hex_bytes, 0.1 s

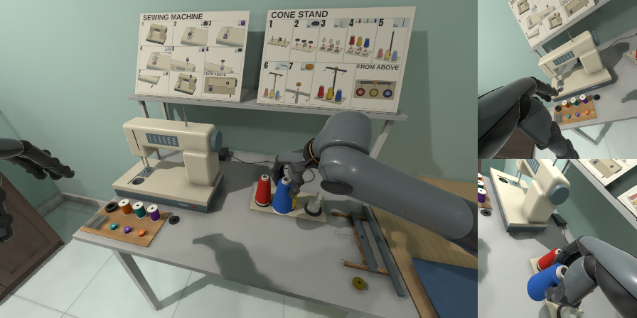R 125 339 371, 0 100 1, -39 0 92, 35, tips 16 19 123, 26 72 125, 6 70 124, -13 42 57. L -315 210 204, 4 100 6, 13 5 -99, 96, tips 17 13 122, 29 -106 123, 6 -107 125, -18 -107 121. Base. Head -3 34. Camera 528, 0 56 83, 100 0 0

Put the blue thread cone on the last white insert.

6E87D57BF80180383CC96800800800800800800800800800800800800800800800800800800000800800800800800800800800800800800800800800800800800
